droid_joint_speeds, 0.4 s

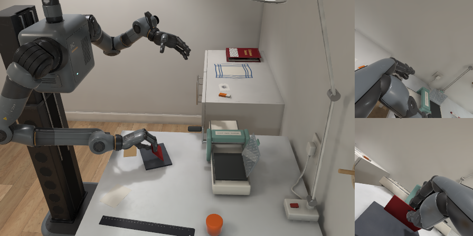R joints -38 19 -25 120 -9 2 12, 422 -146 812, 63 24 -73, 69 25 68, 0, tips 17 37 123, 24 51 124, 6 50 124, -13 50 122. L joints 1 52 9 134 -121 54 -88, 494 123 1122, 34 -88 -34, -89 -41 18, 96, tips 17 13 122, 29 -106 124, 6 -107 125, -18 -107 121. Torso joints 659. Camera 642 -1145 1574, -10 84 -53, 99 10 -2

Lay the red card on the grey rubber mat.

[-0.03, -0.05, 0.00, -0.16, 0.01, 0.20, -0.06, 1.00, 0.000, 0.000, 0.000, 0.000, 0.000, 0.000, 0.000, 0.000, 0.000, 0.000, -0.004, -0.003, 0.00, 0.00, 0.00, 0.00, 0.00, 0.00, 0.00, 0.00, 0.000, 0.000, 0.000, 0.000, 0.000, 0.000, 0.000, 0.000, 0.000, 0.000, 0.000, 0.000, 0.000]
